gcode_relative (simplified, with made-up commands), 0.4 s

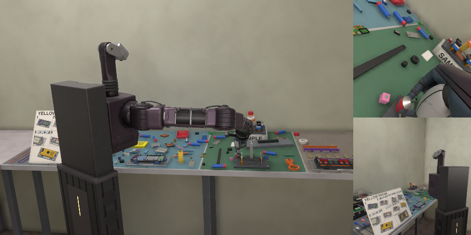R 555 -287 32, 0 3 -100, 77 64 2, 8, tips 13 25 104, 13 53 105, 6 37 55, -8 35 49, -18 34 45. Base. Camera -849 -1157 669, 72 64 -26, 65 -75 -5

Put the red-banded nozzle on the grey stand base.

G91 G1 X0.3 Y0.2 Z-6.7 A0.0 B0.0 C0.0 S0.0
M100 (thumb) -0.3 -4.2 2.0
M100 (index) -1.1 4.6 2.2
M100 (middle) 0.1 0.9 0.4
M100 (ring) 0.0 1.0 -0.6
M100 (little) -0.1 1.0 -0.6
